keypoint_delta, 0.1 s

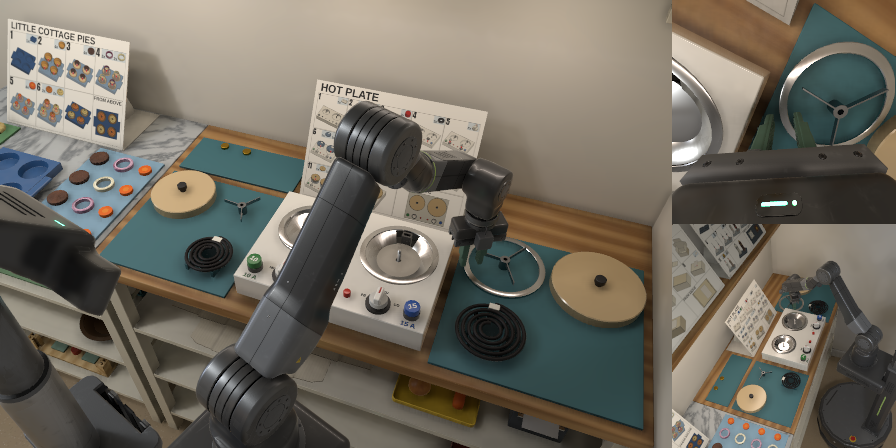R 293 965 853, 0 100 0, 98 0 17, 27. Base. Camera 1019, -1 71 71, 100 1 0

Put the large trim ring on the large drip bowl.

R501520501 B500500500
